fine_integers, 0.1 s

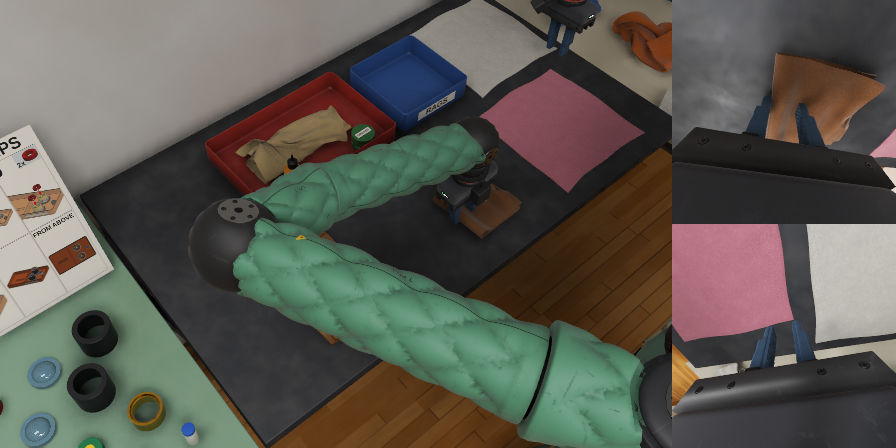R 755 -460 87, -4 0 -100, 100 0 -4, 24. L 591 -18 15, 0 -8 -100, 0 -100 8, 35. Base. Camera 106 683 1091, 46 -37 -81, -62 -78 0
75491,-46026,8650,-21947,-22022,445,2390,59125,-1757,1503,30589,43,39,3477,0,0,0

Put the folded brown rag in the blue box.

75461,-46047,8566,-21942,-22017,458,2390,59099,-2000,1373,30592,38,96,2776,1,2,1
